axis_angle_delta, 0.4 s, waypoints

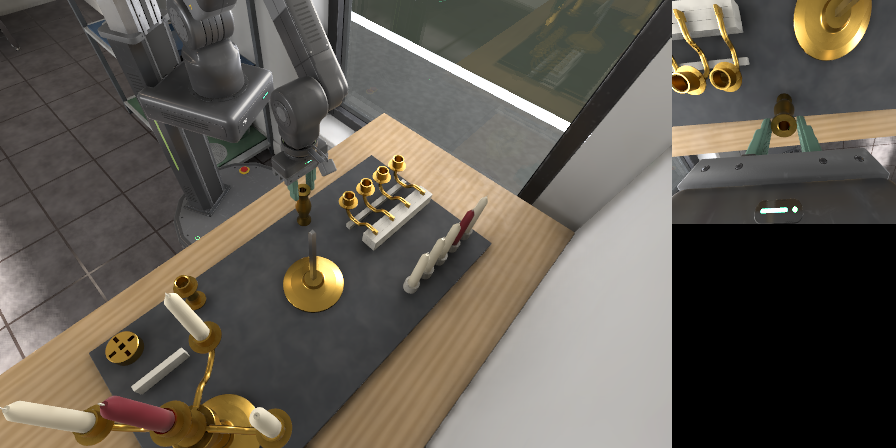R 433 -278 133, 0 0 -100, -45 -89 0, 36. Camera 649 -738 742, -16 54 -83, 94 33 4

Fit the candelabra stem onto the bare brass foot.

position: 0.0 -0.1 1.7; rotation: 0.69 0.72 -0.03 0.1; gripper: 2.6
